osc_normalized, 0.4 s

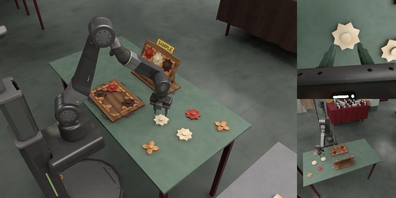R 477 -225 75, 8 5 -100, 52 -86 0, 50. Base. Camera -176 -945 1061, 46 58 -67, 79 -62 0

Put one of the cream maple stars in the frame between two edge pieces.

[0.152, -0.584, -0.016, -0.031, 0.078, -0.014, 0.10, 0.000, 0.000, 0.000]
